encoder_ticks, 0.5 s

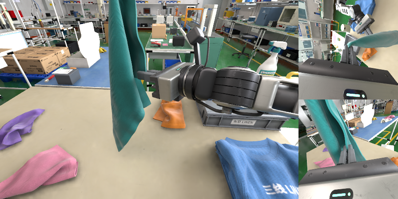R joints 86 39 -81 124 -149 34 61, 458 56 315, 57 80 -17, 82 -58 0, 3. L joints -53 146 92 55 -29 93 -137, 471 113 532, -1 -81 -58, 1 58 -81, 2. Torso joints 374. Base. Head 6 34. Camera 128 9 465, 82 8 -57, 10 -100 0
3029,2490,1128,3456,349,2439,2746,3,1440,3714,3100,2678,1719,3101,486,2,374,0,0,2048,2112,2440

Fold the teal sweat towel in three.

3035,2490,1127,3455,355,2439,2746,0,1442,3718,3103,2669,1718,3107,486,0,404,0,0,2048,2112,2441
